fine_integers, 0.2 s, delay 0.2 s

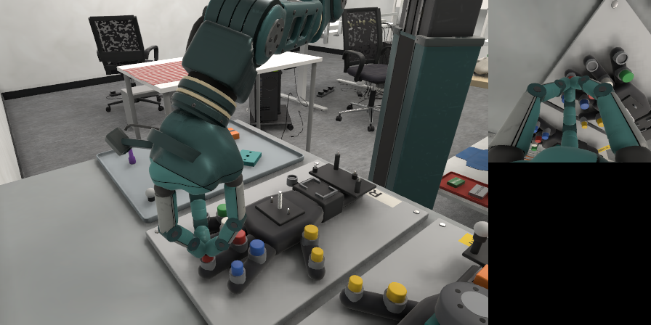R 300 557 69, 1 2 -100, -64 -77 -2, 0, tips 0 -6 153, 8 4 153, -8 5 153. Base. Camera 211 845 332, 12 -88 -47, -99 -12 -3
30017,55722,6863,-29388,10540,-50,0,0,-642,15312,751,434,15315,-780,450,15281,0,0,0

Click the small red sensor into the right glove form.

29928,55457,4646,-29590,10628,-10,5,0,-131,15084,-65,-76,14959,-194,59,15046,9,0,-3
